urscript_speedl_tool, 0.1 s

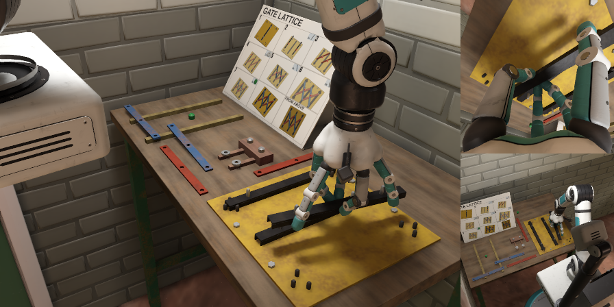R 183 442 575, -1 100 1, -33 -1 94, 15, tips 0 -19 146, 93 -30 144, 7 11 146, -7 11 146, -89 -29 145. Base. Camera 512, 0 52 86, 100 0 0

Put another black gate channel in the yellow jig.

speedl(in_tool([-0.010, -0.185, 0.046, 0.01, 0.02, -0.50]), a=5)
rq_move(255)
set_thumb([0.000, 0.000, 0.000])
set_index([0.000, 0.000, 0.000])
set_middle([0.000, 0.000, 0.000])
set_ring([0.000, 0.000, 0.000])
set_little([0.000, 0.000, 0.000])
set_base([0.000, 0.000, 0.00])
